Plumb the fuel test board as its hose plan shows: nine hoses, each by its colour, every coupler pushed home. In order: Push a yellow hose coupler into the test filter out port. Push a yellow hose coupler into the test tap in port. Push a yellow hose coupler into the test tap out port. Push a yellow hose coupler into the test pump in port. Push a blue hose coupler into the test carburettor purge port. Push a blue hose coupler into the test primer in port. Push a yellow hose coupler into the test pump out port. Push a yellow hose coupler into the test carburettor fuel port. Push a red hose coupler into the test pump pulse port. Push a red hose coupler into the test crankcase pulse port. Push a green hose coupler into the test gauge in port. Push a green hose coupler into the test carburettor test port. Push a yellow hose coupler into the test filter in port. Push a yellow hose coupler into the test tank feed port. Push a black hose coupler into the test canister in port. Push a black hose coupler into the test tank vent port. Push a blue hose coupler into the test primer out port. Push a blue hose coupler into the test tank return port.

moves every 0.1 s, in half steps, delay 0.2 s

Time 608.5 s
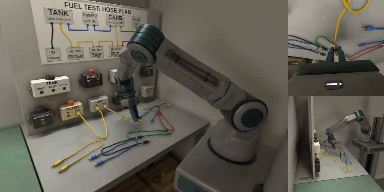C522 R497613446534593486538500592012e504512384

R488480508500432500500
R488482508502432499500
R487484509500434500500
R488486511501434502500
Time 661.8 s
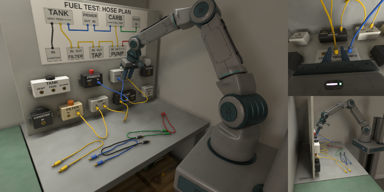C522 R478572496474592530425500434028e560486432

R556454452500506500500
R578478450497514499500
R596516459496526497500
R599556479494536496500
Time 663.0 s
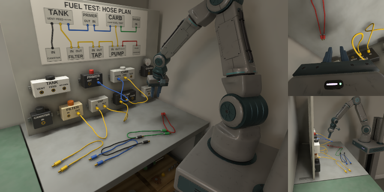C522 R522595478494596527403500478025e570475418

R530564503512516501500
R527560504510514502500
R526556507507510501500
R526554512504506500500
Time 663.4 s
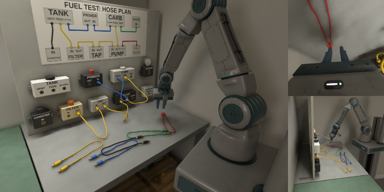C522 R531612478497594534400500492025e557479420

R520536512
R511518508502502499500
hold
hold
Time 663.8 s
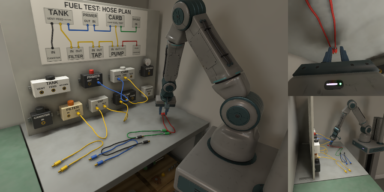C522 R535621480498593537400500496025e541487419

hold
R501500502500500500491
R499504503
R499508503500502500500
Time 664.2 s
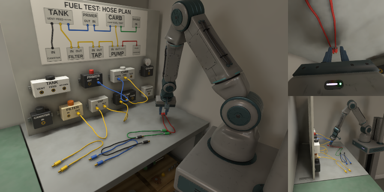C522 R535621480499593537400500496025e539488419

R497512504500504500500
R497512504
R497512504503502501500
R499510503503502501500
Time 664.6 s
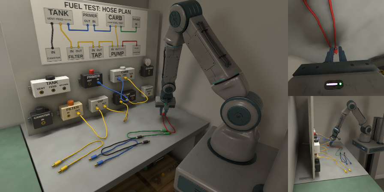C522 R535623481499593537400500498016e538489419

R499510503500502500500
R501510502
R501512502e481514498
R499512498e474516493
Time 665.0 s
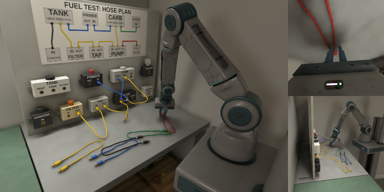C522 R535625482500593538400500499016e534491419

R499510498e480514496
R501510502e487512500
R501512502e487512500
R499512498e487512500
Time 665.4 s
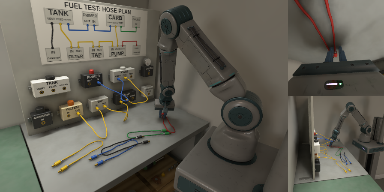C522 R535627482500593537400500499016e530494419

R500500500e499498498
Re502498499
hold
hold
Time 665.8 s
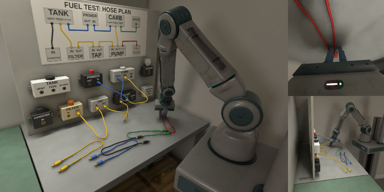C522 R535627482500593538400500499016e529495419

hold
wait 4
R499498498500500500484
hold
hold
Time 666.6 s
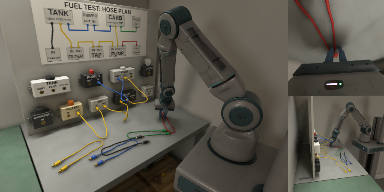C522 R535627482500593538400500499016e529495419

hold
R496502500
R487500500
R476500501
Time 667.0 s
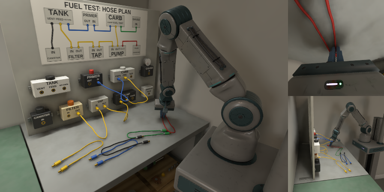C522 R535627481500593538400500499004e530494418

R471500501
R478502500500500500520
R487502500
hold
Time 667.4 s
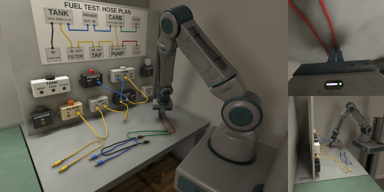C522 R531627481500593538400500500004e530494419

hold
hold
hold
R505500506500488500500
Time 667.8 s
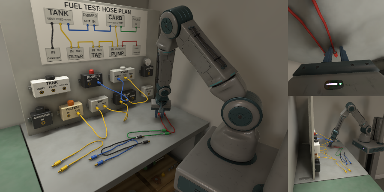C522 R530627481500593538400500500024e530494419

R512500514500476500500
R510500520500478500500
R505500522
R497500521
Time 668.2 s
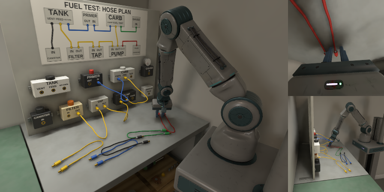C522 R531627483496593537401500490024e530494419

R497500521
hold
hold
R498498501
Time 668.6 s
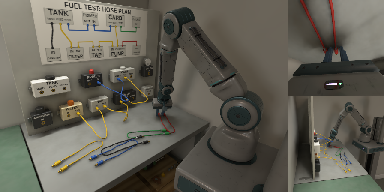C522 R531627487495593537401500488024e533495424

R498498501500500500476
R501500502
hold
hold
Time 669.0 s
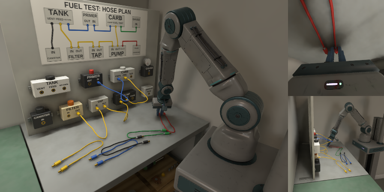C522 R531627488495593537401500487012e535494424

hold
hold
R499476498
R500452500500498500500
R497434513500492504500
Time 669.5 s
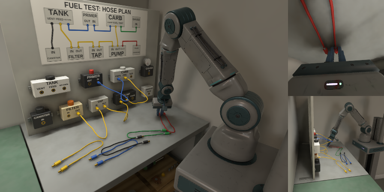C522 R531627488495593537401500488013e534495424

R496436522499484507500e641456539
R493442530498478510500e638472538
R496452529497474513500e631488537
R500458531496472513500e632502539
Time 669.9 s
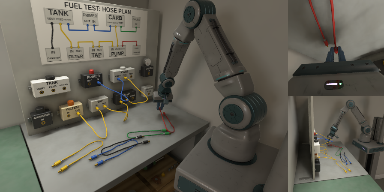C522 R530616490491593537402498482013e556485429

R503458532496472513500e629512538
R493458535494466514500e636530543
R483452538493460517500e647552552
R463464539491458518500e624574563
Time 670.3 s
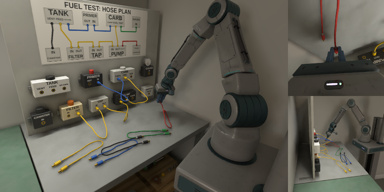C522 R529607496478592532407489465013e581484436

R433498531491464518500
R407530520493474513500
R403540508495482507500
R419530503498488505500
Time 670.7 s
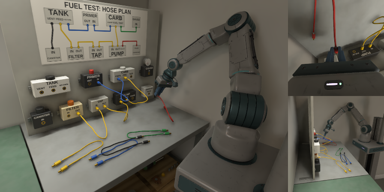C522 R523600503460590519421477443013e603497448

R434524497
R440518497
R444514495
R448512495
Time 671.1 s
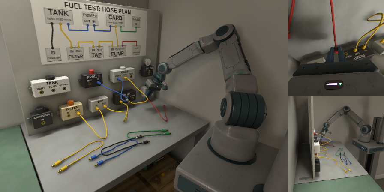C522 R506607504455588513428472437013e595507457

R453512495
R462510495
hold
R496500500
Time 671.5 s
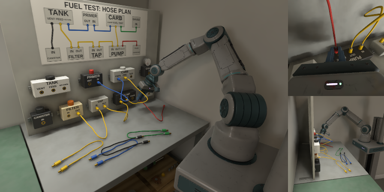C522 R495610503455588513428472437013e585509459

hold
R500500500
hold
R496500502
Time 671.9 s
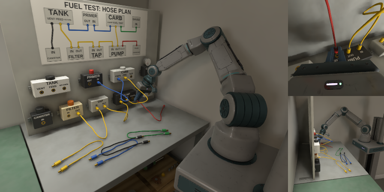C522 R492610503455588513428472437013e583510459

R494498505
R490500507
R491498509
R491500509
R493500508
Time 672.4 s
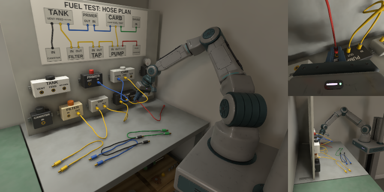C522 R491610503455588513428472437013e582510460

R493500508
R490498512e499514507
R488498515
R485500519
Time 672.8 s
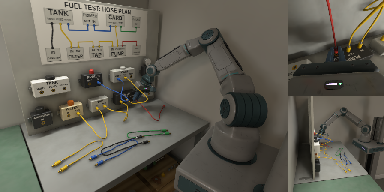C522 R490610504456589512428472437013e581512460

R480500523
R497502504500500500500
R497502504504502503500
hold
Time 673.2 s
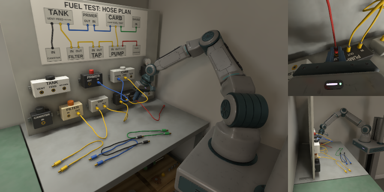C522 R490610504457590510428472437013e582514461

hold
hold
hold
R496496502502500504500
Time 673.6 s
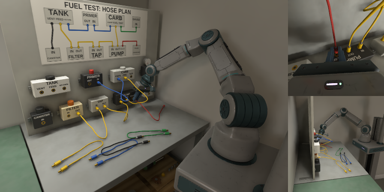C522 R490611504456589511427473437013e582513461

R500498500
hold
R500500500503500501500
hold
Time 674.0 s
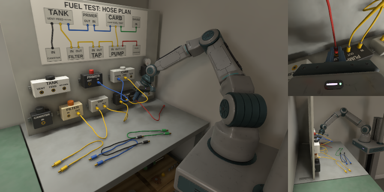C522 R490610504455589512428472437013e582512461

R499498498
hold
R503498496
R506500495
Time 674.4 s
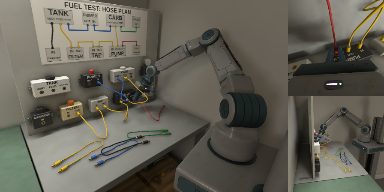C522 R490610504455588513428473436013e582512460

R506498495497500499500
R504496496496500497500
R503496496496500497500
hold
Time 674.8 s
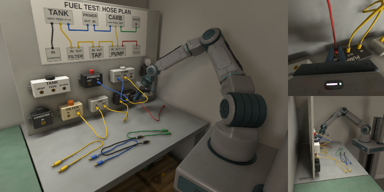C522 R491610503455589512428472437013e583511460

hold
hold
hold
R497502504
R495504507
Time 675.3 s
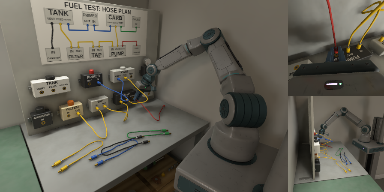C522 R491610503456589511428472437013e583511460

R492504511
R492500511
R491498509
R490498512
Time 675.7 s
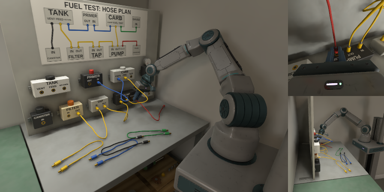C522 R490610505456589511428472437013e582512461

R488498515
R485500519
R480500523
R497502504500500500500
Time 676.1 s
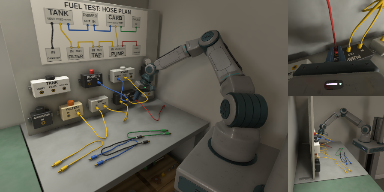C522 R490610505458590509427472437013e581514461

R497502504504502503500
hold
hold
R496498504501500502500
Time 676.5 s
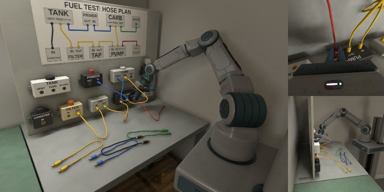C522 R490611505458590509427473437013e581513461

hold
hold
R496496502504500503500
R498496501
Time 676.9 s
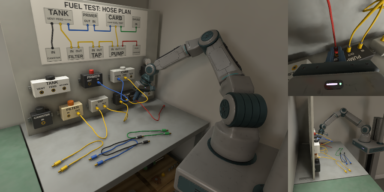C522 R490611505458590509427473437013e581513461

R500498500
R500498500501502502500
hold
hold
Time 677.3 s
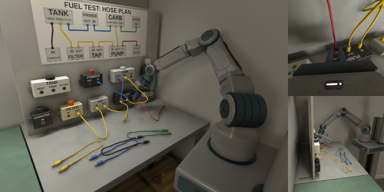C522 R490610504457590511428473436013e582513461

R500500500
R502500499
R504500496
R507500492
R505502493501500502500
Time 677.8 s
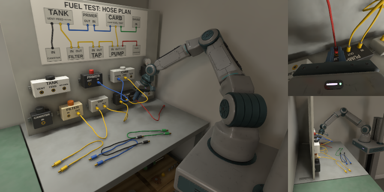C522 R490610504457589511427472437013e582512460

R503504496504500503500
hold
hold
hold
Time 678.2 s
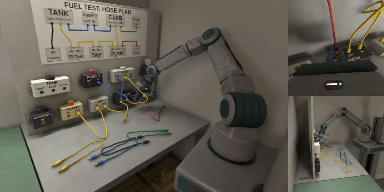C522 R491611503455589512428472437013e582511460

hold
R498500501
R496500504
R493500508
R491500509
R491500509
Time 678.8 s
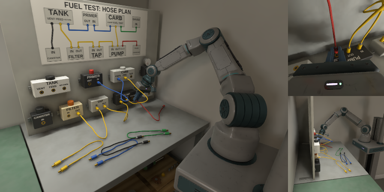C522 R491611504455589512428473437013e582511460

R490500512
R488500515501500502500
R484500517
R481500521
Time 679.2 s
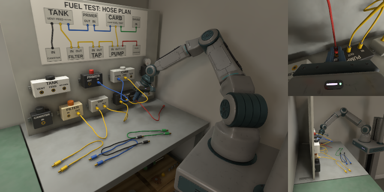C522 R490611504456589512428473436013e581513461

R497504504500500500500
R497502504504500503500
hold
hold
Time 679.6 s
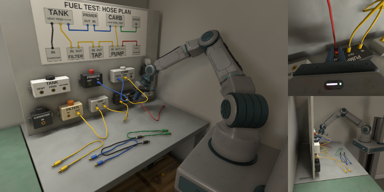C522 R490611504457590510428472437013e581514461

hold
hold
R496496502502502504500
R500496500
R500498500
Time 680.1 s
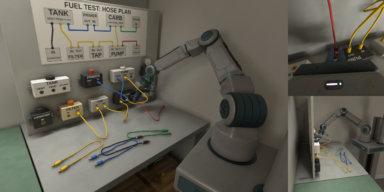C522 R490611504457589511428473436013e581513461

hold
hold
R504498496
R507498492
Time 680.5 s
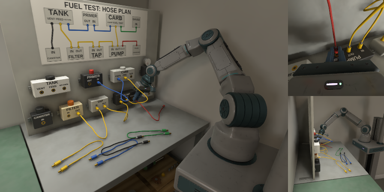C522 R490611504455589512428472437013e582512460

R509496491
R506494495
R503496496
hold
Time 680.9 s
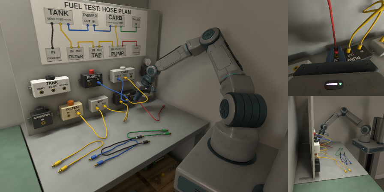C522 R491611503455589512428472437013e582511460

hold
hold
R498500501
R496500504
R493500508
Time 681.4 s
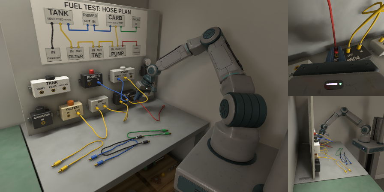C522 R492610503455589512428472437013e583510459

R491500509
R491498509
R491498509
R491498509
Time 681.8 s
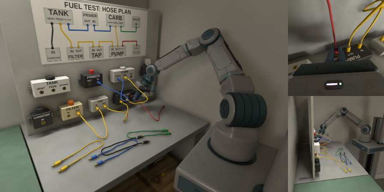C522 R490610504455589512428472437013e582511460

R490500512
R488500513
R487500513
R486500516
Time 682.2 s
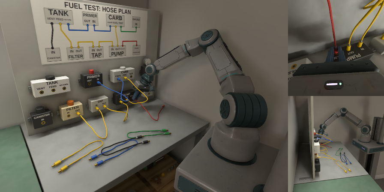C522 R489610506456589511428472437013e581513461

R484500517
R481500521
R483500520
R498502501501500502500
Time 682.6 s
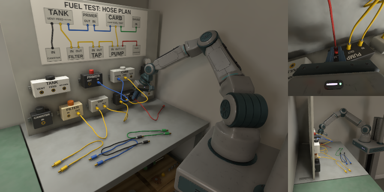C522 R488610507456589511428472437013e580514461

hold
hold
hold
R496500502
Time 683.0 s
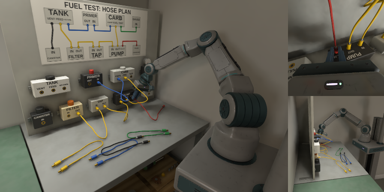C522 R488610507456589510428472437013e580514461

hold
R496500502503500501500
R499500498
R501500497
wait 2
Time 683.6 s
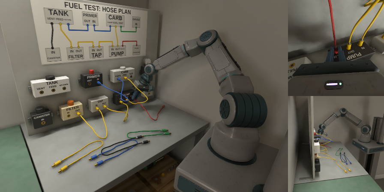C522 R488610507456589511428473436013e580513461

R501500497500500500516
hold
hold
hold
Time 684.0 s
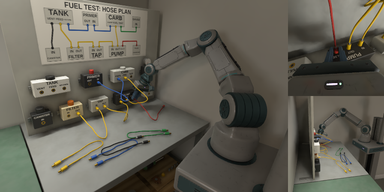C522 R488610506456589512428473436029e580513461

R503494496
R512474485
R524454472
R537442459
R552442452503504501500
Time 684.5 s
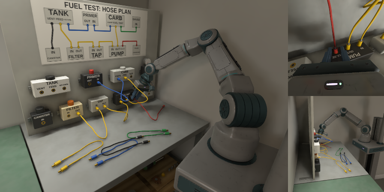C522 R489608505456589512428472436029e581511460

R576444451507514501500
R600452459512528501500
R617466484519544497500
R623486512519552493500
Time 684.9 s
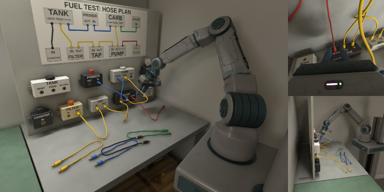C522 R499597497456588516426474439029e589497449

R617512533512550485500
R609540544500546478500
R587554548493552477500e424512509
R561554550490562480500
